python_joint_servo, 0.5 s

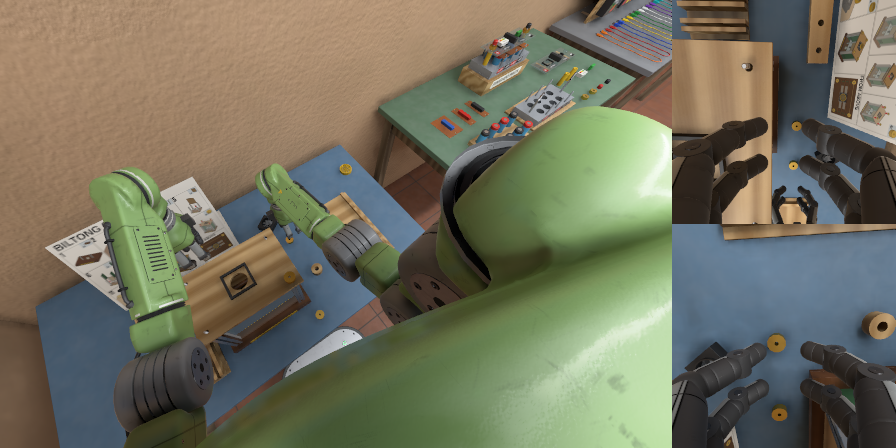R joints -7 1 51 31 149 101 -24, 530 -139 863, -1 0 -100, -100 0 1, 28, tips 18 -22 146, 18 22 147, -18 22 146, -18 -22 147. L joints -11 -15 81 44 124 142 -43, 498 116 1052, 0 0 -100, 100 2 0, 28, tips 18 22 146, 18 -22 147, -18 -22 147, -18 22 147. Torso joints 845. Base. Camera 88 -36 1673, 39 -26 -88, -56 -83 0
right.servo_j([-0.131, 0.009, 0.896, 0.548, 2.593, 1.765, -0.415])
right.gripper.move(0.028)
right.move_thumb(0.018, -0.022, 0.146)
right.move_index(0.018, 0.022, 0.147)
right.move_middle(-0.018, 0.022, 0.146)
right.move_ring(-0.018, -0.022, 0.147)
left.servo_j([-0.195, -0.269, 1.422, 0.770, 2.167, 2.482, -0.754])
left.gripper.move(0.028)
left.move_thumb(0.018, 0.022, 0.146)
left.move_index(0.018, -0.022, 0.147)
left.move_middle(-0.018, -0.022, 0.147)
left.move_ring(-0.018, 0.022, 0.147)
torso.move(0.845)
base.move(0.000, 0.000, 0.000)

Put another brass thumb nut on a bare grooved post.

right.servo_j([-0.136, 0.172, 0.658, 0.475, 2.683, 1.555, -0.329])
right.move_index(0.018, 0.022, 0.146)
left.servo_j([-0.195, -0.272, 1.424, 0.771, 2.166, 2.483, -0.755])
